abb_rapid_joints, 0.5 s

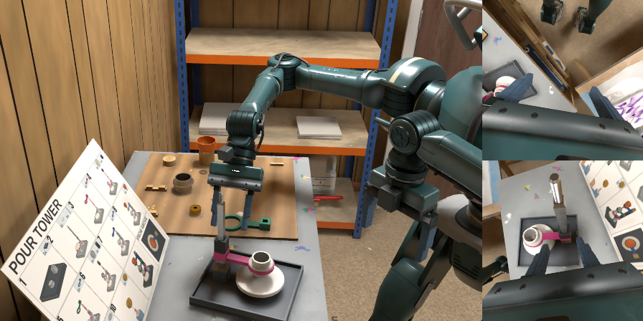R joints 88 72 -92 108 -89 49 -10, 513 -274 131, 46 39 -80, 70 -71 5, 52. L joints 98 18 -82 110 -80 97 -87, 352 6 197, 0 0 -100, 0 100 0, 110. Torso joints 398. Base. Camera 1010 422 754, -53 -70 -49, -80 60 1
T_ROB_R: MoveAbsJ [88.0,71.9,-92.3,108.4,-89.0,49.3,-10.1], vmax, fine, tool0;
T_ROB_R: g_MoveTo 52.2;
T_ROB_L: MoveAbsJ [97.8,17.7,-82.4,109.6,-79.5,96.8,-87.0], vmax, fine, tool0;
T_ROB_L: g_MoveTo 110.0;
Set_torso [397.6];
Set_base [0.0,0.0,0.0];

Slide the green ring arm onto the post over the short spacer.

T_ROB_R: MoveAbsJ [89.6,73.8,-89.4,105.8,-75.6,68.1,-45.8], vmax, fine, tool0;
